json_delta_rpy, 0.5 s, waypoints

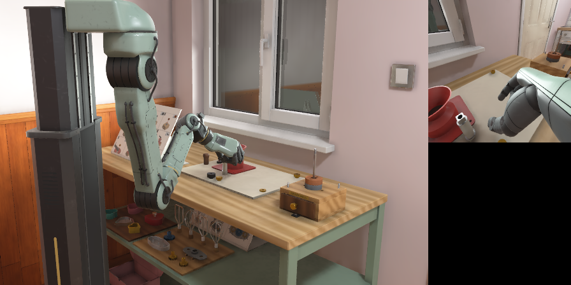R 325 510 98, 13 60 -79, 98 -20 1, 27, tips 20 24 149, 19 89 150, 8 52 90, -14 49 80. Base. Camera 440 -1189 573, -11 97 -23, 99 11 0

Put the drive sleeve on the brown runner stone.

{"arm": {"position": {"x": -37.9, "y": 46.0, "z": -9.8}, "rotation": {"roll": 0.5, "pitch": 0.5, "yaw": -0.2}, "thumb": {"thumb_x": -0.1, "thumb_y": 0.3, "thumb_z": 0.0}, "index": {"index_x": 0.2, "index_y": 0.3, "index_z": 0.4}, "middle": {"middle_x": -0.1, "middle_y": 0.0, "middle_z": -0.3}, "ring": {"ring_x": 0.0, "ring_y": 0.1, "ring_z": 0.0}}, "base": {"forward": 0.4, "left": 0.0, "turn_left": 0.0}}
